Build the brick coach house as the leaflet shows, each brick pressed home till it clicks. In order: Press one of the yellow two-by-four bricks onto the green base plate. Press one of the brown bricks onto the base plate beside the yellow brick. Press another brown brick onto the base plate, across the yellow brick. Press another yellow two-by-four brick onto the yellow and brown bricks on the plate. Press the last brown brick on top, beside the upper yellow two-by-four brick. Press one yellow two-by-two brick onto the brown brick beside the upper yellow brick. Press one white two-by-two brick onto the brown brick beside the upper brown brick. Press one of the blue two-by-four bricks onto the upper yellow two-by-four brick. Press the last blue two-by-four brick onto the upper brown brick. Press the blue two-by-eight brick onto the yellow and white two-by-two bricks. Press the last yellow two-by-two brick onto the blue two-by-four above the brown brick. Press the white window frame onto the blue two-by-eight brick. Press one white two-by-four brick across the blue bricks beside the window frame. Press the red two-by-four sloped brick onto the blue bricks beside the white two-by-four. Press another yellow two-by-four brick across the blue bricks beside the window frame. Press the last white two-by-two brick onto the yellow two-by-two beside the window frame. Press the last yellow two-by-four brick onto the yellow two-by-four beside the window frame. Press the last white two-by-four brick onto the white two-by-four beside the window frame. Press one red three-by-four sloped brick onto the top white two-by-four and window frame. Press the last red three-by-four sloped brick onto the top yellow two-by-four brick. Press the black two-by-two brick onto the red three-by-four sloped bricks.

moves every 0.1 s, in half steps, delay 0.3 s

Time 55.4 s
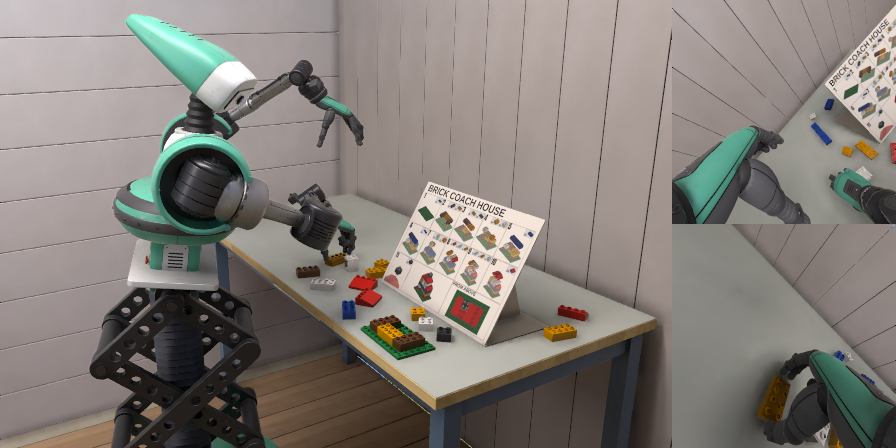C517 R501659691500600500575500567064t515508624i524587625m506588625r490540566l478539559e488604589 L504578701501600500402501479096t515512623i521394624m504394625r487393622l472396602e412569731

Rt502534495i499486499m500488498r500500497l501500497
Rt504546488i499479497m499481495
Ri499479497r500500497
Rt504545487i498477496m499479495r500500497l501500498
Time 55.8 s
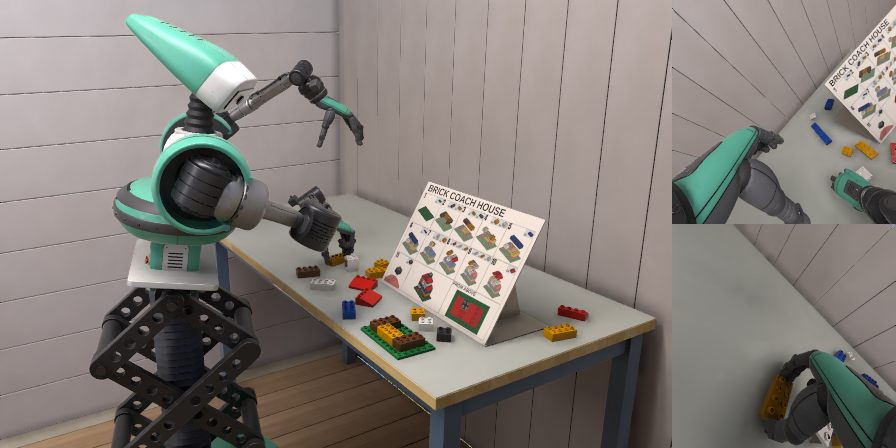C517 R501660691500600500575499566059t515509624i523583625m506583625r490540566l479539559e487605589 L504578700501600500402501479096t515512623i521394624m504394625r487393622l472396602e412569731

Rt504543488l501501498
R500496500t504540490i498479497m500481496r500500497l501501498
R500484500t503536492i499482498m500483497r500500497l500500498
R502464501t503532493i499484498m500486497l500500498
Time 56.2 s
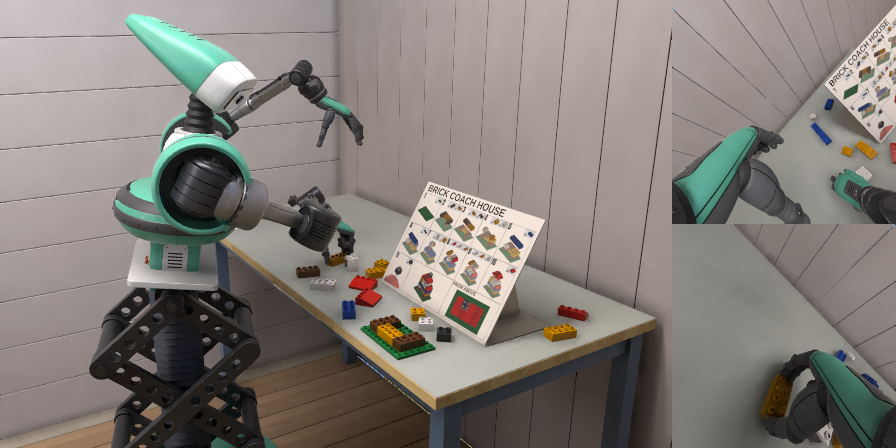C517 R501660691500600500575500567057t515511624i524583625m506583625r490540562l479539556e487605589 L503577700501600500402501479096t515512623i521394624m504394625r487393622l472396602e412569731

R502440499t502528495i499486499m500487498r500501497l500500498e516474501
R504424485500494500500t502525496i499487499m500488498e532466482
R512420458500482500500t502524496m500489498l500501499e553452451
R524436424499468502500r499501499l500501499e566460413
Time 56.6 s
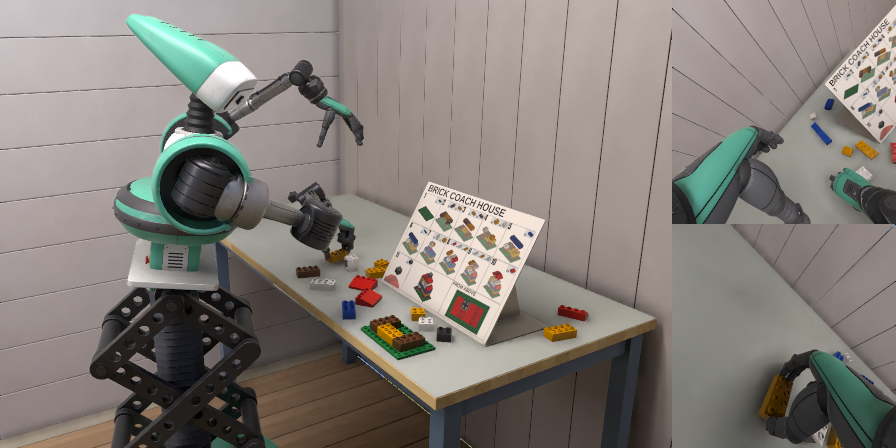C517 R501655691500600500575500567058t515511624i524583625m506584625r490540559l479540553e488604589 L504578701500600500402500479096t515512623i521394624m504394625r487393622l472396602e412569731

R534460395499456502500t502527495i499486498m499487497e564474377
R537486377499448502500t503531494i499483498m499485497r499501499l500501499e551494356
R536498373500446500500t503534493i499482498m499484496r500501499e531504353
R535502371500450500500e514508354
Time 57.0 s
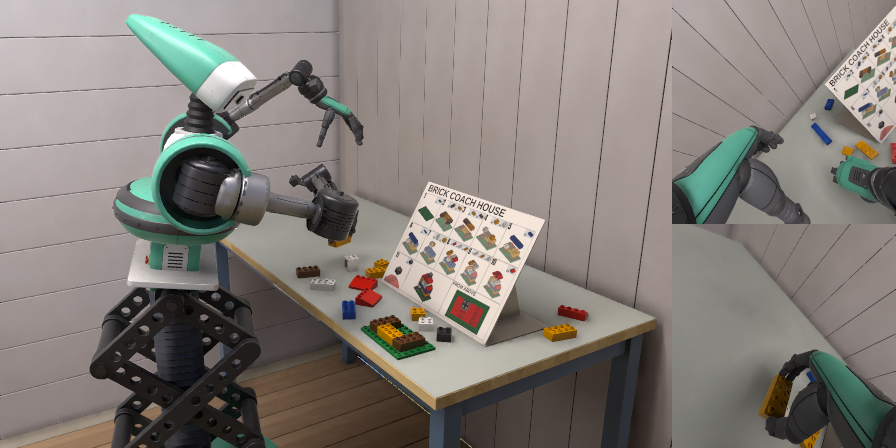C517 R503641682500600501564499577058t515511624i524584626m507584625r490541557l479541552e497596580 L503578701501600500402501479096t515512623i521394624m504394625r487393622l472396602e412569731

R531502368499454502500
R530504365499458502500
R526504364499464502500
R524504363499466502500t503533493i499483498m500485497r500501500
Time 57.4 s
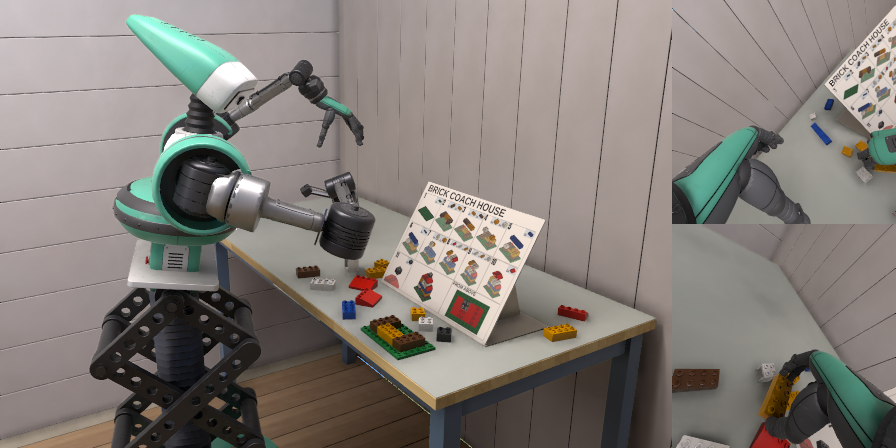C517 R510640657501600501534499594058t515511624i524583625m506583625r490542556l478542551e504596552 L504578700501600500402501479096t515512623i521394624m504394625r487393622l472396602e412569731

R524504363499468502500
R524506363498468499500t502532494
R524508363498466499500
R525510366498464501500e450480419
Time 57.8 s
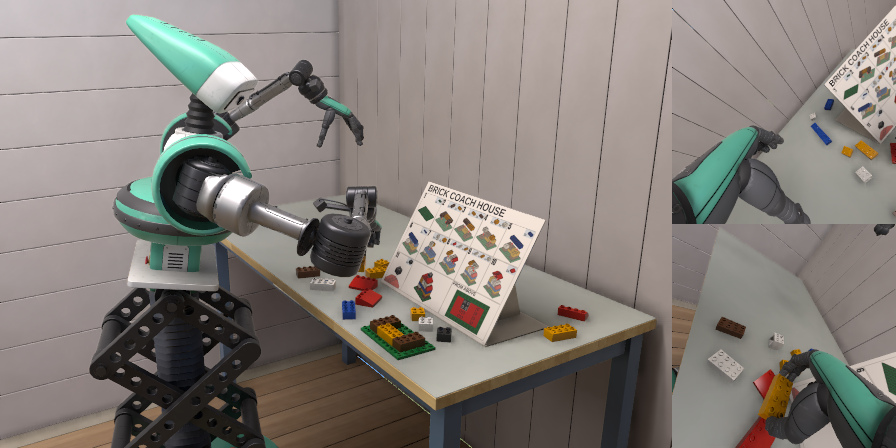C517 R515641630500600501509499600058t515511624i524583625m506583625r490543556l478542551e500594526 L504577700501600500402501479096t515512623i521394624m504394625r487393622l472396602e413569731

R527512366499462502500e454480433
R528514371499460502500e459484447
R529518377499462502500t502531494i498484498m499486497e466490459
R526516393498466501500
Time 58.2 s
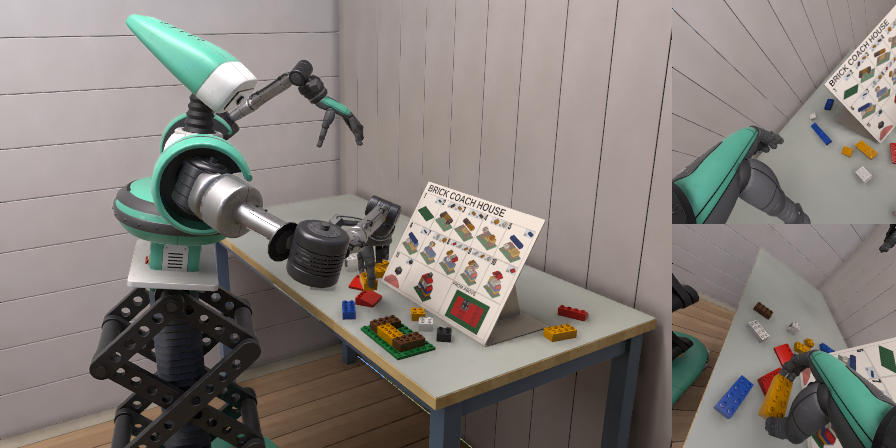C517 R519642604500600501486499599058t515511624i524583625m507583625r490543556l478542551e491591506 L504577700501600500402501479096t515512623i521394624m504394625r487393622l472396602e412569731

R521518410498472501500
R514518435498478501500
R507518460
R504514480500494500500
